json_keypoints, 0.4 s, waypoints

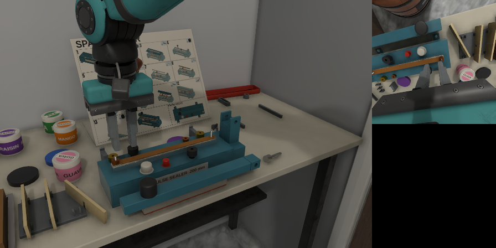R 522 297 104, 0 0 -100, -23 97 0, 21. Camera 33 313 379, 86 -24 -45, -27 -96 0
{"arm": {"points": [522.3, 296.8, 224.4, 526.9, 276.7, 104.4, 517.4, 316.6, 104.4]}}

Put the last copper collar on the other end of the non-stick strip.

{"arm": {"points": [583.8, 158.9, 220.7, 588.4, 138.5, 100.7, 578.9, 178.4, 100.6]}}
